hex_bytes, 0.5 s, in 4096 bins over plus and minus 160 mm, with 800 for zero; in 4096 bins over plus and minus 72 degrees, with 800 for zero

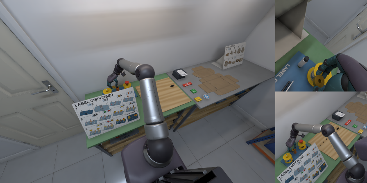R -222 614 610, 0 100 0, -89 0 -46, 23, tips 16 28 124, 24 65 125, 6 65 125, -10 43 56, -22 41 51. Base. Camera 763, 0 75 67, 100 0 0

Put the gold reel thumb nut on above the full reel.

683A918227F9805761E9F8008008007FA7F47FC800800800800800800800800800800800800
